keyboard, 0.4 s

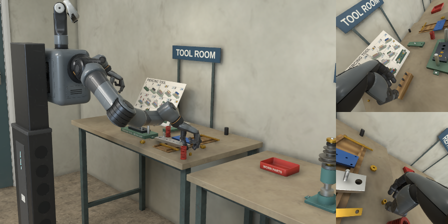R 116 547 1822, 7 100 1, 98 -7 17, 19, tips 16 29 124, 25 65 125, 6 65 124, -13 40 67. L -324 379 2488, 0 100 0, -98 0 -20, 18, tips 17 -30 123, 25 -64 125, 6 -64 125, -13 -40 66. Base. Camera 1393, 0 20 98, 100 -1 0

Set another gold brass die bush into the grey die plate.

R> a1 f23 w3 x11 thumb 0 6 1 index -1 -6 0 middle 0 -5 0 L> x1
